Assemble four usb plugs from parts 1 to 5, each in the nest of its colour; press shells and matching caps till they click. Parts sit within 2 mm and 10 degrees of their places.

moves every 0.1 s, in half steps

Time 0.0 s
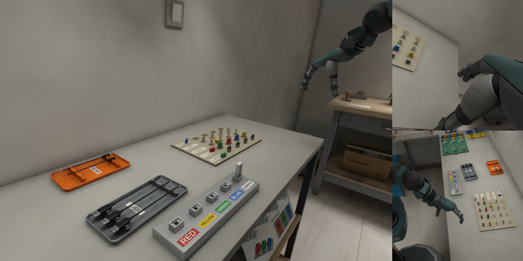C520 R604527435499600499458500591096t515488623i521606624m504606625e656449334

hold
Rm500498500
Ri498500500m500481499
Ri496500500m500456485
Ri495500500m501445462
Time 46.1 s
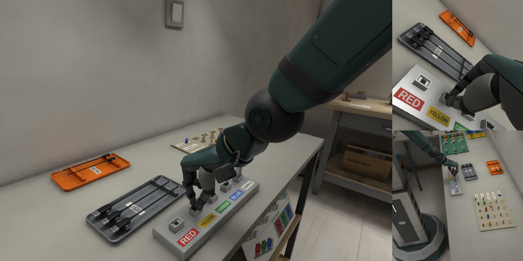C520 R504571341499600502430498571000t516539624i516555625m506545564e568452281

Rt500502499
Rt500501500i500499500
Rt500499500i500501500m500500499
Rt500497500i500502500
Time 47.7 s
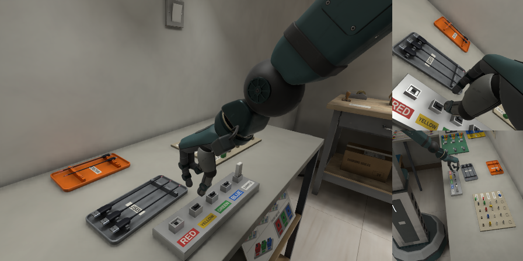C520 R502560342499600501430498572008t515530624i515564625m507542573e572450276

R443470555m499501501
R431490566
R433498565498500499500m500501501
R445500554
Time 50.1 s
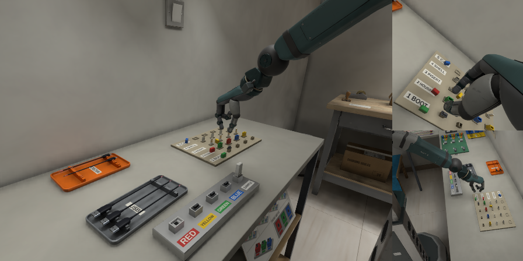C520 R527556415499600500432500573008t516530624i515564625m507544574e601457341

B485500499
hold
hold
hold
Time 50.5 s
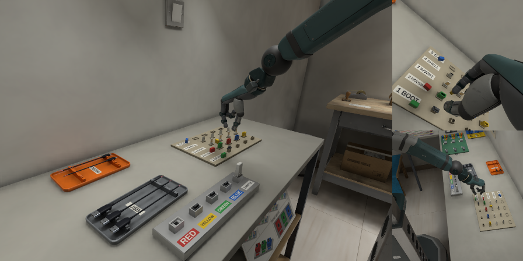C520 R530556418500600500432500574008t516530624i515564625m507544574e604457344

hold
R503522503 B500500500
R506546506500502500500
R510556509
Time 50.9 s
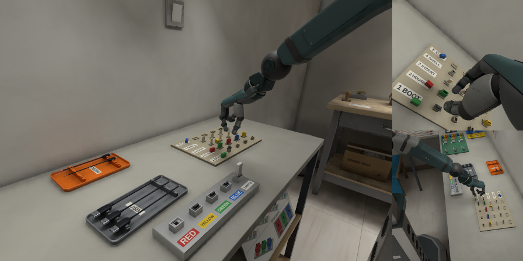C520 R531561418500600500433500574008t516530624i515564625m507544574e602459346

R508554509500502500500
R505548504
R501540503
R502528501
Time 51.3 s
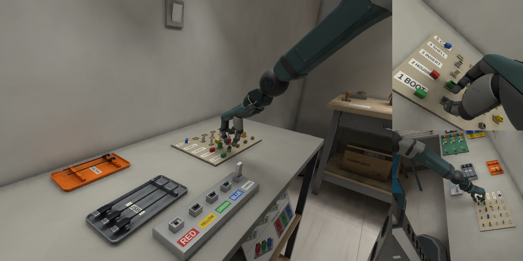C520 R532571420500600500433500575008t516530624i515564625m507544574e599462350

R502520501
R500510500
hold
hold
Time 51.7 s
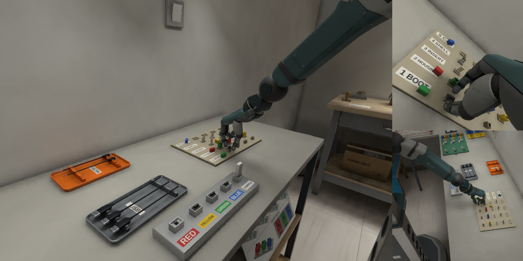C520 R532574420500600500433500575008t516530624i515564625m507544574e598463351

hold
R500500500t500504500i501495500
hold
Rt500504500i501495500
Rt499504500i500496500
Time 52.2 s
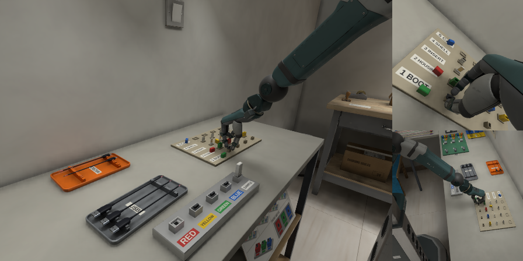C520 R532574420500600500433500575002t516534624i516559626m507544574e598463351

Rt500502500i500498500
Rt500503499i500495499m500500499
Rt500502500i500499500m499500500
Rt500503499i500496499
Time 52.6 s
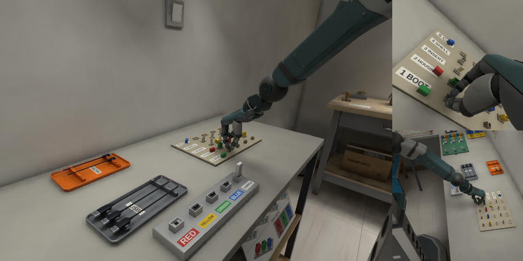C520 R532574420500600500433500575000t515536624i516556626m506544574e598463351

Rt500506498i501494498m500500497
hold
Ri501494498
Rm500500497
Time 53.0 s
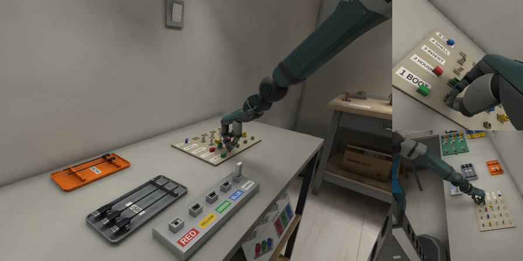C520 R532574420500600500433500575000t515538623i516555625m506544571e598463351

Rm500500497
Rt501505499m500500497
R500498500m500500497
R500492500
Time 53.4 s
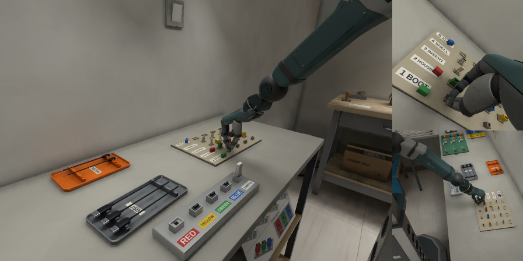C520 R532574420500600500433500575000t515538624i516554625m506544567e598463351

R500478500
R500462500t501506498i501494498m500500499
R506444494t501507498m500501498
R514430483
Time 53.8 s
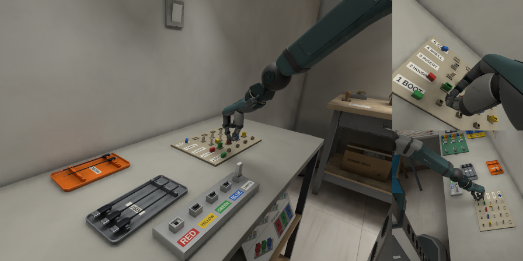C520 R532566419500600500433500575000t515538624i516554625m506544566e601460348

R528436465
R544458447m500500498
R555480433
R556492430
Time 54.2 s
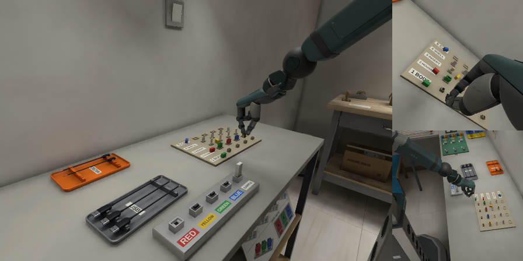C520 R542556407499600500433499575000t515539624i516554625m506545563e611452336

R552498437499498497500
R541500450
R527502467t501506498
R511502485i501495498
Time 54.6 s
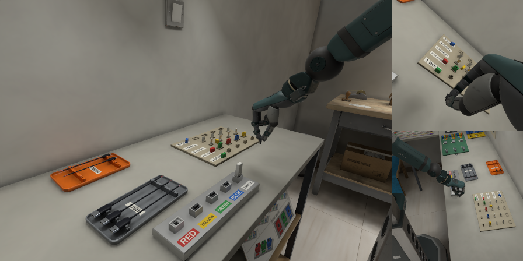C520 R550556397500600500433500574000t516538624i516554625m506545563e619449328

hold
R499500502500500500500
hold
Ri501493498
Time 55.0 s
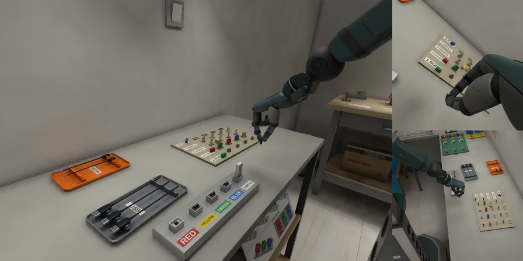C520 R550556397500600500433500574000t516539624i517554625m506545563e619449327

B503500500
B510500500
Ri501494498 B521500501
Rt501505498i501495498 B533500502
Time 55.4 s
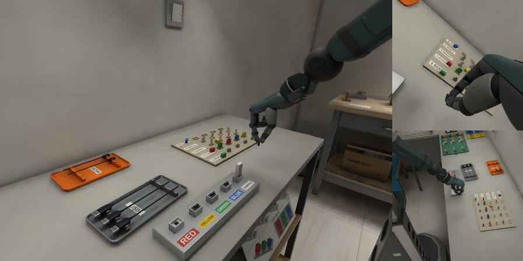C520 R546556393500600500433500574000t516538624i517554625m506545563e616449324

Rt501505499i501496499 B543500503
R499500497t500504499i500496499m500500501 B550500504
Rt501506498i501494498 B557500504
Rt500505498i500495498 B563500504
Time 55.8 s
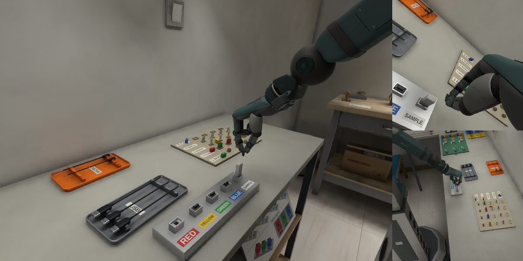C520 R531556375500600500432500573000t516538624i517554625m506545564e603449308

Rt500503499i500497499m500500501 B566500504
Rt501502499i500498499m500499502 B567500504
Rt501504499i501497499 B566501504
B563501504
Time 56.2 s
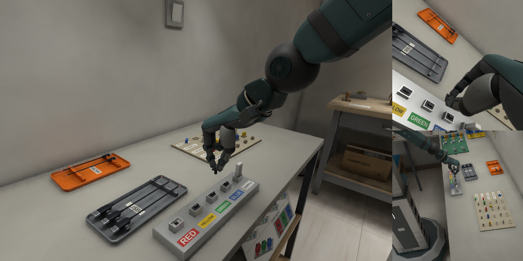C520 R511556351500600500431500572000t516538624i517554625m506544566e584449286

Rt501507498i501494498 B557500502
Rm500501499 B550500501
Ri501493498m500501498 B542500502
Ri501494498 B533500502
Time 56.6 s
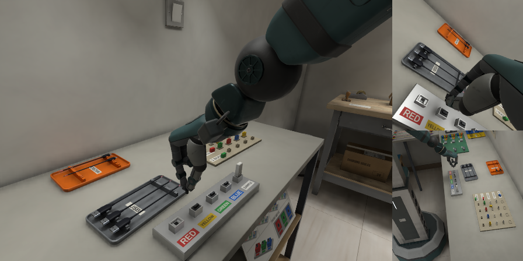C520 R498556335500600500430500572000t516538624i517554625m506545564e570449268

Rm500500498 B523500501
Rt500504499i500496499m500500499 B511500501
Ri500497499m500500501
Rt500503499i500497499
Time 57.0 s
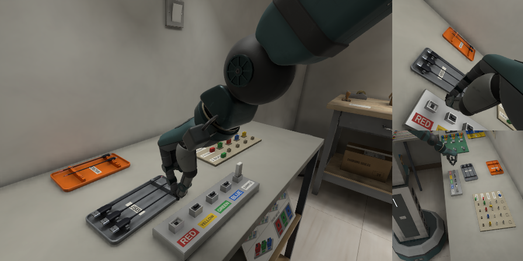C520 R495556331500600500430500572000t516538624i516554625m506545564e566449263

Rt500502499i500498499m500499502
Ri500499500m500499503
Rt501502500m500499503
Rt501504499i501496499
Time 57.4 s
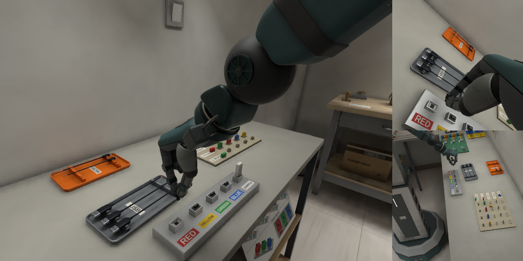C520 R495556331500600500430500572000t516538624i516555626m506544567e566449264

hold
hold
R501518498503500503500t500503500i500497499
R502538494506500506500t500502500i500498499m500500501
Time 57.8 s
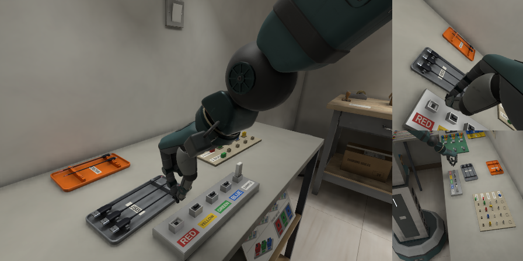C520 R495559331498600502430498572000t516538624i516554626m506543568e566449264

R502544494m500500502
R501538496t500502499i500499499m500500502
R501530498i500499500m500500502
R501524498t500501500m500500502
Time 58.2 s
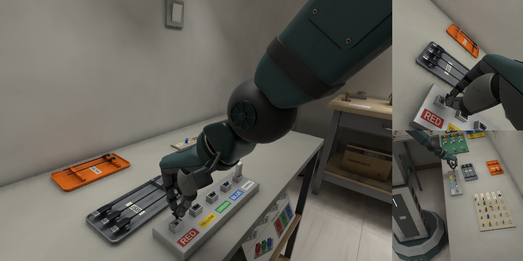C520 R495567330497600503430496572000t516538624i516555626m506543570e562450268

R501514498t500501500
R500504500502500501500
R500500500m500500501
R500500500500500500500
hold
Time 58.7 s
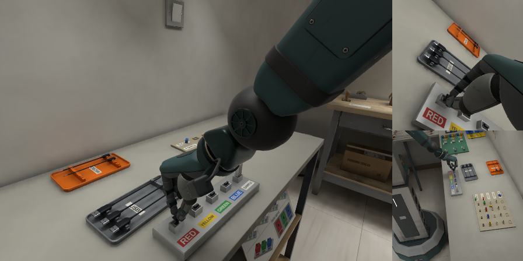C520 R495568330497600503430495571000t516538624i516555626m506543572e561451269

R499500497499502502500
R499502497499504504500
R501506498
R500510500m500500501
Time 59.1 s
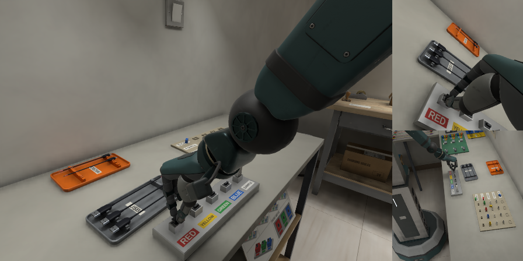C520 R495569330495600503431495573000t516538624i516555626m506543572e561451269

R500512500t500501500
R500512500
hold
hold
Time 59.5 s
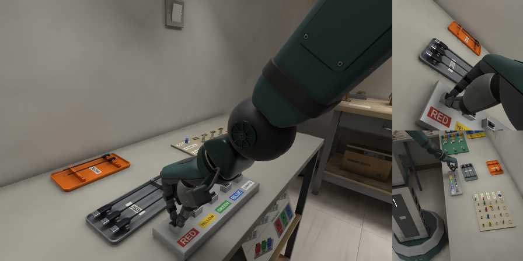C520 R495571330495600503431495573000t515538625i516555626m506543573e559452270

R500500500
hold
hold
Rt500501500i500499500
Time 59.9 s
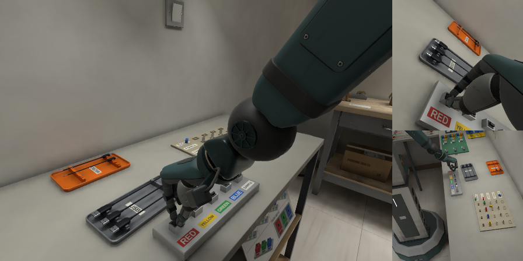C520 R495571330495600503431495573000t515538625i516555626m506543573e559452270

Rt500499500i500501500
Rt500496500i500503500
Rt500494500i499506500
Rt500491500i499509500m500500501
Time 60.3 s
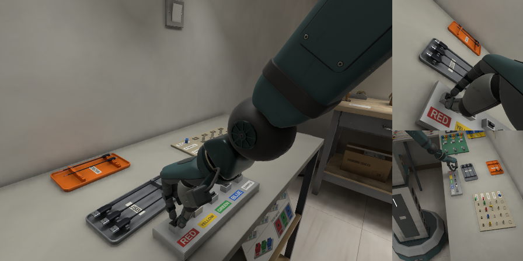C520 R495571330495600503432495573003t515533625i516559626m506543573e559452270

Rt500494500
Rt500497500i500504500
Rm500500501
hold
R500496500
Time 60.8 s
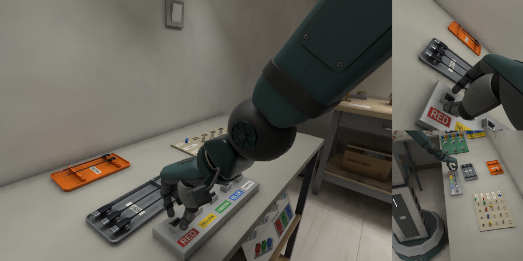C520 R495571330495600503432495573010t515529625i516564626m507543574e559452270

R500482500
R497466501
R492448506
R481438513499498497500
